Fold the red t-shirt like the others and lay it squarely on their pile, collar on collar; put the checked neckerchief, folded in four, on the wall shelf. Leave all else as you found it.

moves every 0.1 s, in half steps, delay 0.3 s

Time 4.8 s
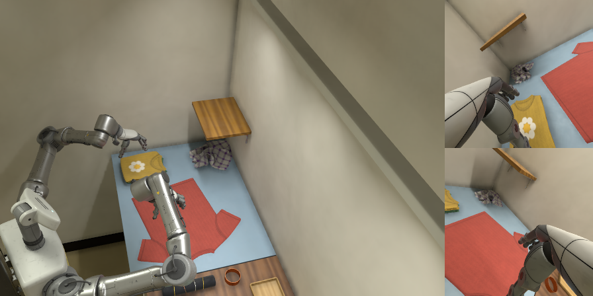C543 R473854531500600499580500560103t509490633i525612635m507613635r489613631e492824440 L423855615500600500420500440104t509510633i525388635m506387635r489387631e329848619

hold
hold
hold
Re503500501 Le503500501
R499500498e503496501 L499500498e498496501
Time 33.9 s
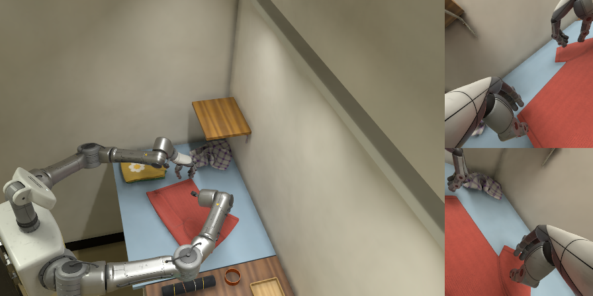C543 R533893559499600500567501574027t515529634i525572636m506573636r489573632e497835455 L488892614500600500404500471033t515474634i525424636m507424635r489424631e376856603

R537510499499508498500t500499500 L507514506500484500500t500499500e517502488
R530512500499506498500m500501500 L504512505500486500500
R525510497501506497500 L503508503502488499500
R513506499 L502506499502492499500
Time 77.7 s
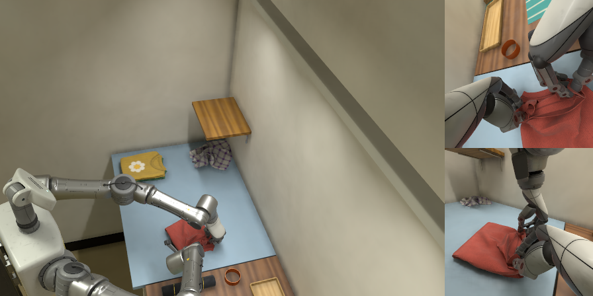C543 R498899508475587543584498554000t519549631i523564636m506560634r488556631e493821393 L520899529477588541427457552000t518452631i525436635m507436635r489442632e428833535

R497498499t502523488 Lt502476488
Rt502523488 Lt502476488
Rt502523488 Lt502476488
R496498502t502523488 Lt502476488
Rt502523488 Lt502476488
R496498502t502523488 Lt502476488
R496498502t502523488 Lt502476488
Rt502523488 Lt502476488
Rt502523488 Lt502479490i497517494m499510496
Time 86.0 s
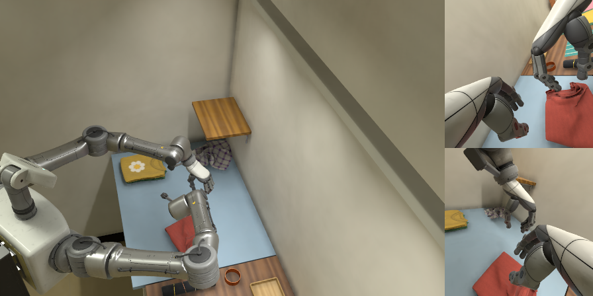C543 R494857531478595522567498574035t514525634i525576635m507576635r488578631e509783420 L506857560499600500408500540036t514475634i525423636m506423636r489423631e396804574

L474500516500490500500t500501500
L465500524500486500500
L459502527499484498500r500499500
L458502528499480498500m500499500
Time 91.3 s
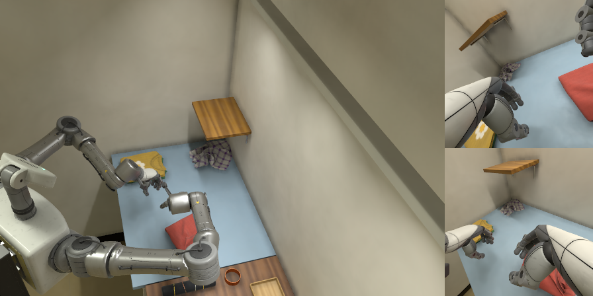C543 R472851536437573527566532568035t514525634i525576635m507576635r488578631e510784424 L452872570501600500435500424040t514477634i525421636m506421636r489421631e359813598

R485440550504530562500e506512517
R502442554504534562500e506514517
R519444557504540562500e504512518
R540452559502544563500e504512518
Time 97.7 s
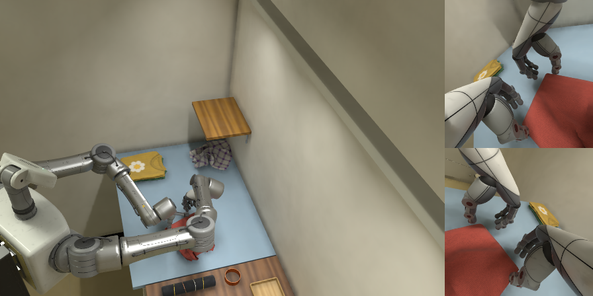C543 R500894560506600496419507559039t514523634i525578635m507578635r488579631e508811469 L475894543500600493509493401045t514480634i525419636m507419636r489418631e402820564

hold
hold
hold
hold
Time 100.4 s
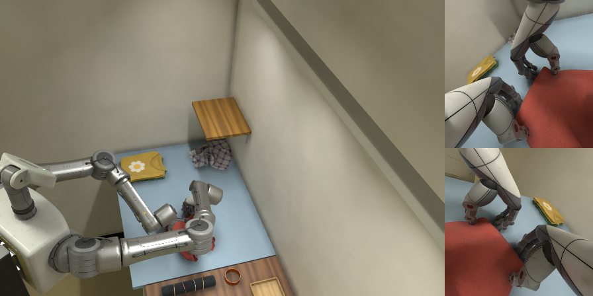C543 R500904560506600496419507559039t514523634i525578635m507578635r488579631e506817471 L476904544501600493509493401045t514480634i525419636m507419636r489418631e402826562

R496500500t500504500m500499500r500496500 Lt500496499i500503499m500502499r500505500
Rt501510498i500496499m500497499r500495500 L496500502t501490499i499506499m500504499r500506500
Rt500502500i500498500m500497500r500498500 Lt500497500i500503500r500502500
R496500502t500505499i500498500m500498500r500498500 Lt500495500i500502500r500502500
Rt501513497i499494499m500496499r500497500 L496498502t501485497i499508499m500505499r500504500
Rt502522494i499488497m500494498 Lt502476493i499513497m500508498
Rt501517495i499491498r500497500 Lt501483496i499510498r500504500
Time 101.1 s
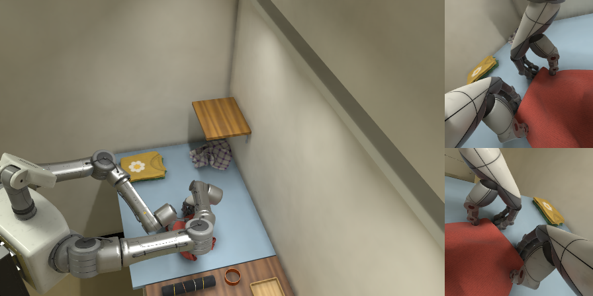C543 R500904560506600496419507559031t515528633i525575635m507575635r488574631e506817471 L476904544501600493509493401035t515474634i525423635m507422635r489424631e402826562

Rt500509497i500494499m500496499r500497500 Lt499494499m500504500r500504500
Rt499503500i500497500r500497500 Lt498503502i500501501r500505500
R496498500t499504499i500496499m500497500r500497500 Lt498503501m500502501
Rt499506499i499495499m499496500r500497500 L496498502t498502501r500504500
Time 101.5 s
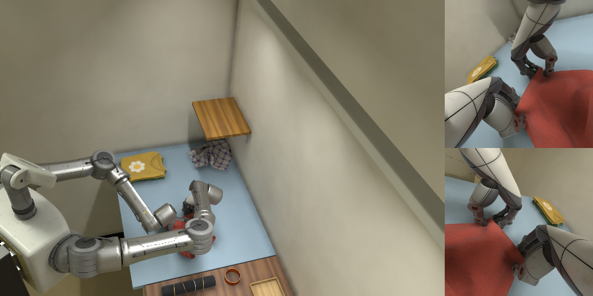C543 R499904561506600496419507559009t518543630i524567633m507570634r488571631e506817471 L475904544501600493509493401009t518457630i524433633m507430633r489428631e402826562

Rt500511496i499492498m499495499 Lt499499500i500503499m500503500r500503500
R496498502t500513496i499491498m500495499r500498500 L496500502t499495499i500505499m500503500
Rt501517493i499489496m500493498r500498500 Lt500491497i500507498m500504499r500502500
Rt501519492i499487496m500492498r500498500 L496498502t501483494i499511497m500506498
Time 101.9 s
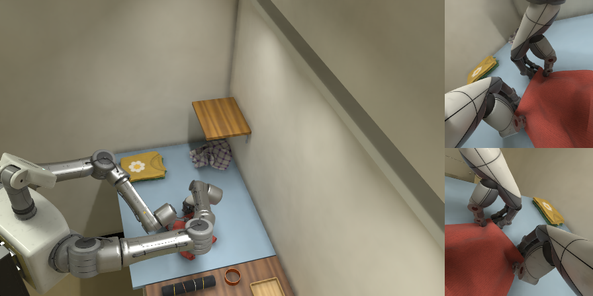C543 R499904561506600496419507559008t518543631i524566634m507568634r488567631e506817471 L475904544501600493509493401012t517460631i524433634m507431634r489433631e402826562

R496500502t501520491i499486495m500491497r500498500 L495498502t501481492i499512496m500507498r500502500
Rt502521490i498485495r500498500e495500513 Lt502479491i498514495m500507498e502496499
Rt502522490m500491497r500498500 Lt502479490m499508497r500502500
Rt502522490 Lt501480491m499507497r500502500
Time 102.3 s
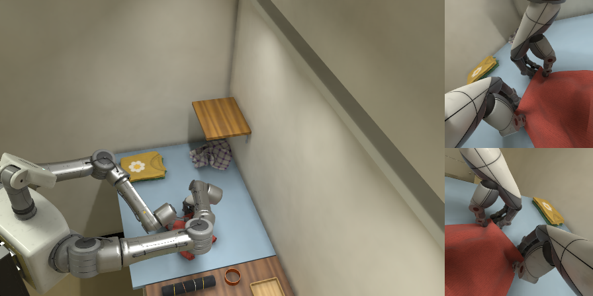C543 R499904561506600496419507559005t518545631i524565634m506566635r488565631e506817471 L475904545501600493509493401004t518456631i524436634m507435634r489436631e401826563

Rt502521491r500498500 Lt501482493i498514496r500502500
Rt502523490i499484494m499490496 Lt502478490i498516494m500508497r500502500
R496500502t502523489i499483494 L496500502t502477489i498517493m500509497
Rt502523489m499489496r500499500 Lt502476489i498518493m500509497r500502500
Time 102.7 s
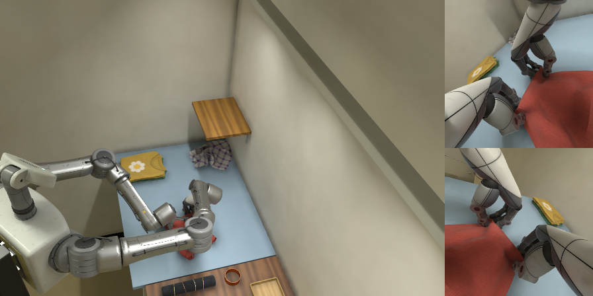C543 R499904561506600496419507559004t518545631i524565635m507566635r488562631e506816472 L475904545501600493509493401003t518456631i524436635m506436634r489439631e402825563

Rt502524489 L496500502t502476488
Rt502524489i497482493r500498500 Lt502475488m500509496
Rt502524488m500488495 Lt502475488i498518493m500510496r500501500
Rt502525488 Lt502475488
Rt502525488 Lt503475488m499510496r500501500
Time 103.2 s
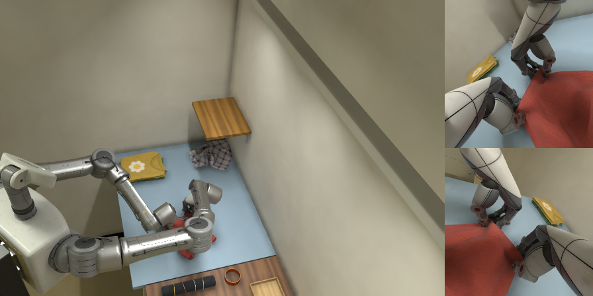C543 R499904561506600496419507559004t518545632i525565635m506566636r488560632e506816472 L475904545501600493509493401003t518456632i525437635m507437635r489441631e401825563

Rt502525488 Lt503474488i497518493r500501500
Rt502525488 Lt503474488
Rt502525488 Lt503474488
Rt502525488 Lt503474487i496519492r500501500
Rt502525488 Lt503474487m500511495
Rt502525488 Lt503474487
Rt502525488 Lt503474487
Rt502525488 Lt503474487
Rt502525488 Lt503474487
R497498499t502525488 L496498500t503474487
R496490500t502525488 L496488500t503474487
R496478500t502525488 L496476502t503474487
R496466502t502525488 L496466502t503474487
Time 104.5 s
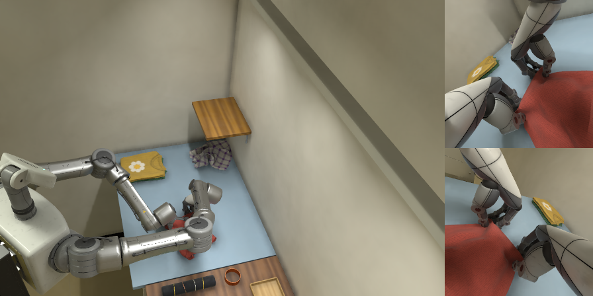C543 R499903561506600496419507559004t518545632i525565635m507566635r488560632e506816472 L475904545501600493509493401002t518456632i525437635m507437635r489443631e401825563

R496460502t502525488 L496460500t503474487
R496456500t502525488 L496456500t503473487
R496456500t502525488 L495456502t503473487
R496454502t502525488 L495456502500502500500t503473487e500470509
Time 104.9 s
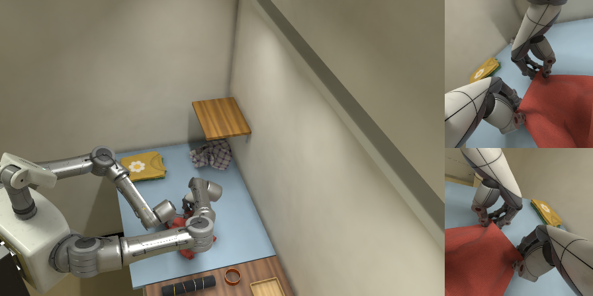C543 R498898562506600496419507559003t518545632i525565635m507565635r488560632e507813471 L474897545501600493509493401002t518456632i525437635m507437635r489443631e401822565

R497452503t502525488e499474507 L494452505t503473487
R494450505500502500500t502525488 L494450507t503473487
R492448506t502525488 L493450508500502500500t503473487
R494450505t502525488 L493450508t503473487e496460511
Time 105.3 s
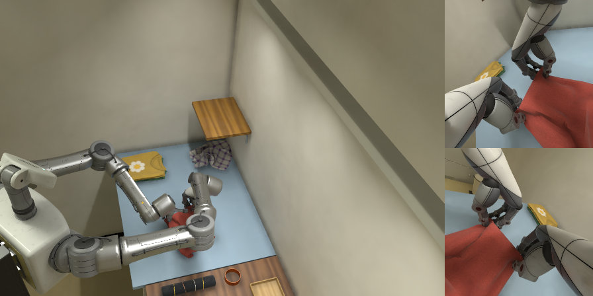C543 R498890562506600496419507559003t518545632i525565635m507565635r488560632e507809470 L474889546501600493508493401002t518455632i525437635m507437635r489443631e400818567

R494448505500502500500t502525488 L493450508t503473487e499446507
R492450506t502525488 L491450509501502502500t503473487e499448507
R493452508501502502500t502525488i498481493 L492450510501504502500t503473487i496520492e494458507
R493452510501502502500t502525488 L490452511t503473487e491454509
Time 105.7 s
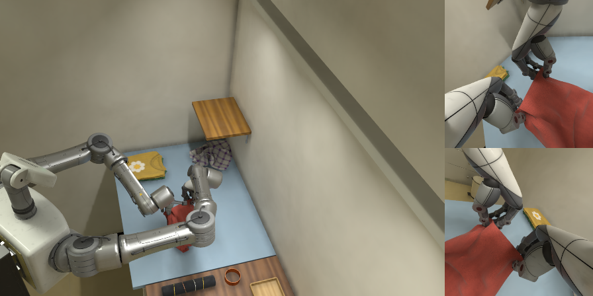C543 R497879563506600496420507560003t518545632i525565635m507565635r488560632e508803470 L473879548501600493507493400002t518455632i525437635m507437635r489443631e399810569

R492454510498504501500t502525488r500499500 L489456514500502500500t503473487e492450506
R491456509500504500500t503525487m499488495r500498500 L489456514500504500500t503473487r500501500e490454507
R492456510500504500500t503526487 L490454513t503473487m499511496
R492460510500504500500t503526487 L489458514501504502500t503473487
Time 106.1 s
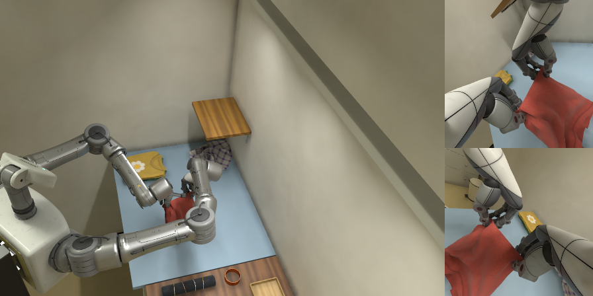C543 R496869565505600497421506561003t518545632i526564635m507566635r488560632e508798469 L472869550500600494505494400002t518455632i523436636m507438635r489443631e398798571

R492462510500504500500t503526487 L489462516501504502500t503473486i499521491
R492464510501504502500t503526487 L488466518501504502500t503472486
R492464512501506502500t503526487e493486510 L487466521501506502500t503472487
R492468512503510501500t503526487e495484509 L484468523500510500500t503472486m499512494r500501500
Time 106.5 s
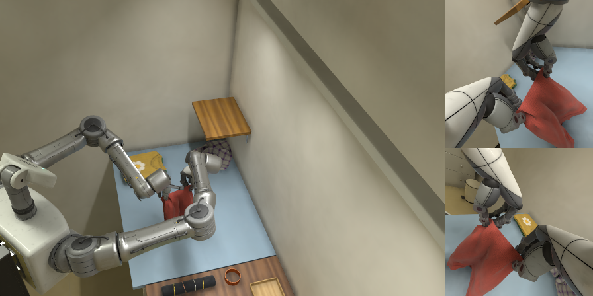C543 R495861567505600496423506564003t518545632i526564635m507565636r488559632e507794470 L470860553499600494502494400002t518456633i523436636m507438636r489444631e395790573

R490470511503512501500t503526487e496486506 L484470527501512502500t503472486i494520492
R488472512503514501500t503526487e496486506 L483472530503514501500t503471486
R490474513502514504500t503526487 L483474530503514501500t503471486
R490476513503514503500t503526487 L483476532503514501500t503471486i497521491
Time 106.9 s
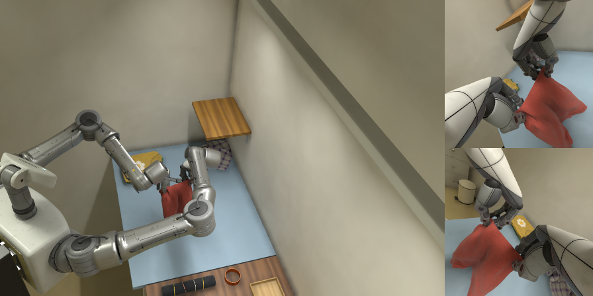C543 R494854570503600497427504568003t518545632i526564635m507565636r488559632e506790471 L467854558498600495497495400002t518456633i528438636m506438636r489444631e391785577

R490480513503514503500t503526487m499488495 L485480531503514501500t503471486i498522491
R492482510503514501500t503526487 L487482530501514502500t503471486
R492484510503514501500t503526487 L486484528501514502500t503471486
R489484509503512503500t503526487 L487486525503512501500t503470485m500513494r500501500
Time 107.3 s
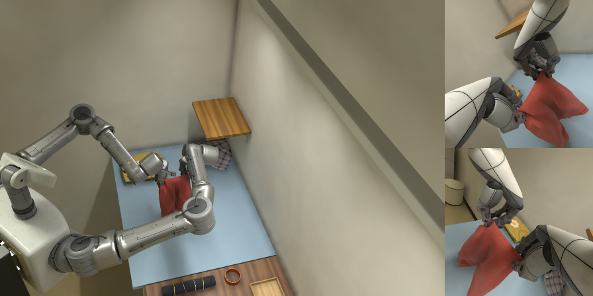C543 R492849573501600499434502575003t518545632i526564635m507565636r488559632e506786470 L465849565497600497486496401002t518456633i524437636m506438636r489445631e385782581

R490486507503510503500t503526487 L488488523503510501500t503470485
R493492503t503526487 L491490515t503470486
R496496502500502500500t503526487 Lt503470486
Rt503526487i496481492 Lt503470486
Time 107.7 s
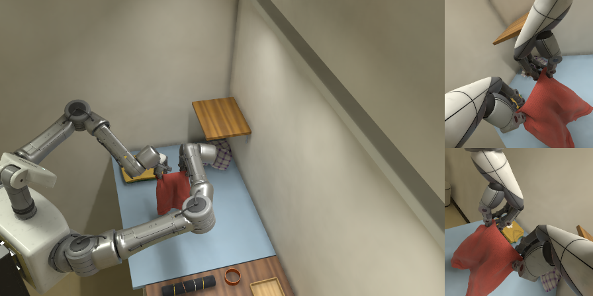C543 R491846576499600501442499581003t518545632i526564635m507565636r488559632e506784470 L462846571495600499477497403002t518456633i530439636m506437636r489445631e379780585

Rt503526487 Lt504470485m500514494
Rt503526487 Lt504470485
Rt503526487 Lt504470485r500501500
Rt503526487 L497498499500502500500t504469485
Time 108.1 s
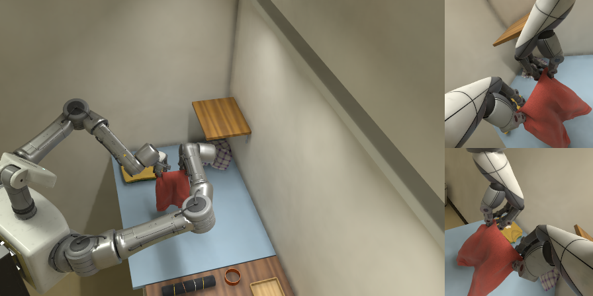C543 R491845576499600501443499582003t518545632i526564635m507565636r488559632e505784470 L462845572495600499476498403001t518456633i530439636m506437637r489446631e378780586

Rt503526487 Lt504469485
Rt503526487 Lt504469485
Rt503526487 Lt504469485
Rt503526487 Lt504469485
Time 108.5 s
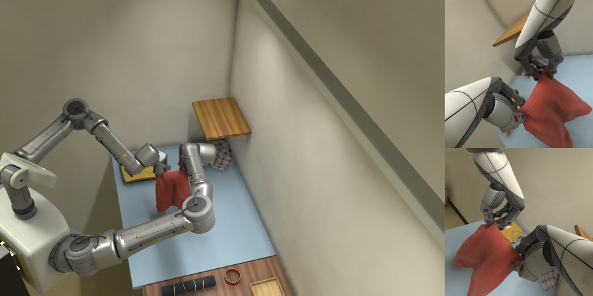C543 R491845576499600501443499582003t518545632i526564635m507565636r488559632e505784469 L462845572495600499475498403001t518456633i530440636m507437637r489447631e378780586

Rt503526487 Lt504469485m499515493
Rt503526487 Lt504469485
Rt503526487 L496498500t504469485
Rt503526487 Lt504469485
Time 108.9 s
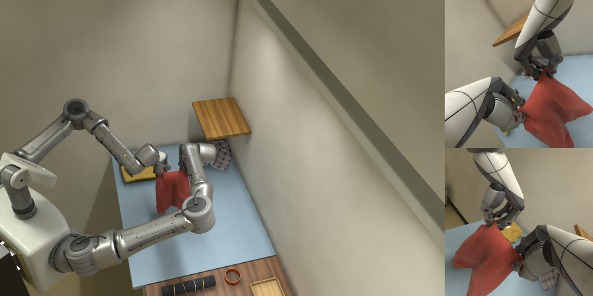C543 R491845576499600501443499582003t518545632i526564635m507565636r488559632e505784469 L462845572495600499475498403001t518456633i530439636m507437637r489447631e378780586

Rt503526487 Lt504469485
Rt503526487 Lt504469485
Rt503526487 Lt504469485
Rt503526487 Lt504469485
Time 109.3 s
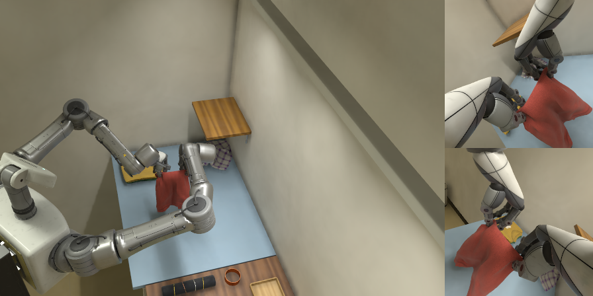C543 R491845576499600501443499582003t518545632i526564635m507565636r488559632e505784469 L462845572495600499475498403001t518456634i530439636m507437637r489447631e377780586

Rt503526487 Lt504469485
Rt503526487 Lt504469485
Rt503526487 Lt504469485
R496498500500502500500t503526487 L496498502t504469485
R496496506500506500500t503526487 L497496512502504499500t504469485e495496502
R497494512503508501500t503526487 L495494524503510501500t504469485
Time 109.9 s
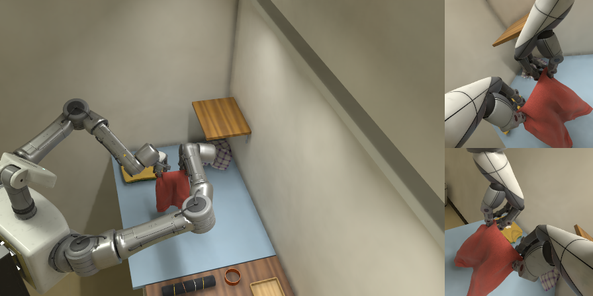C543 R491845576499600501443499582003t518545632i526564635m507565636r488559632e505784469 L462845572495600499475498403001t518456634i530439636m507437637r489447631e377780586

R497494517503510501500t503526487 L494494531503512501500t504469485
R497494517503512501500t503526487 L494494536503512501500t504469485
R496492520503514503500t503526487 L497494537503514501500t504469485
R496490520505516502500t503526487 L496492539503514501500t504469485
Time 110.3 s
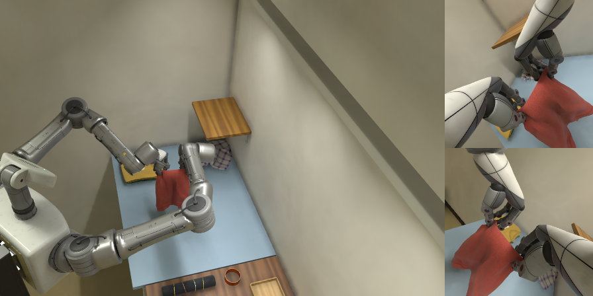C543 R491845578498600502447498585003t518545632i526564635m507565636r488559632e505783470 L462845576494600500471499404001t518456634i530439636m507437637r489447631e376778586

R496492520505516502500t503526487e493492514 L496492539504516500500t504469485
R494492520505516502500t503526487 L495492542504516500500t504469485
R493492523505516502500t503526488 L496494545505516502500t504469485
R491492524507516501500t503526488 L497494547507516501500t504469485
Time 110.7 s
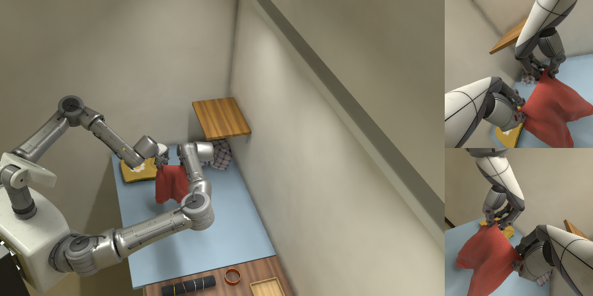C543 R490844583496600505458494590003t518545632i526564635m507565636r488559632e504781472 L462844585493600504460501408001t518456634i530439636m507437637r489447631e370779590

R493494523507518501500t503526488m499487495 L497494547506516499500t504469485
R492492526507518501500t503526487 L497494547506518499500t504469485
R490492526507518501500t503526487r500499499 L495492548506518499500t504469485e479504512
R487494525507518501500t503526487i496480492 L496494550506518499500t504469485i491520492e478500510
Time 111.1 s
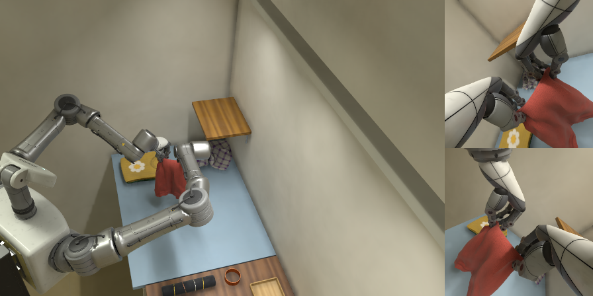C543 R489843588496599509469490595003t518546632i526564636m507565636r488559632e503779474 L461843595492599509449503414001t518456634i530439636m507437637r489447631e365779593

R487494525508518499500t503526487r500499500 L497494552508518499500t504469485
R486496528508518499500t503526487e483484525 L497494547508518499500t504469485i492521491
R484496529509518500500t503527487m500487494r500499500e484488527 L495494548507518497500t504469484i493523490r500501500
R484496527509518500500t503527487e487500525 L496496550505518498500t504468484i492522490m499515493
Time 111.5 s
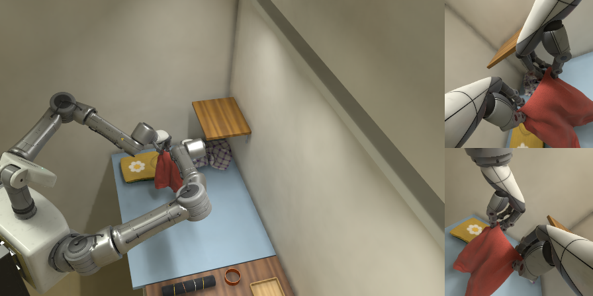C543 R488842594496599514481486597003t518546632i526564636m506565636r488558631e501776476 L461842605493599514439507421001t518455634i529438636m507437637r489447631e361779594

R481496526508518499500t503527487 L495498548507516497500t504468484i489518492
R482496528508518499500t503527487 L495496548507516497500t504468484
R484498527508516499500t503527487r500499500 L494498546507516497500t504468484i492521491
R482498528508516499500t503527487m499486494 L494498546507516497500t504468484i497523490
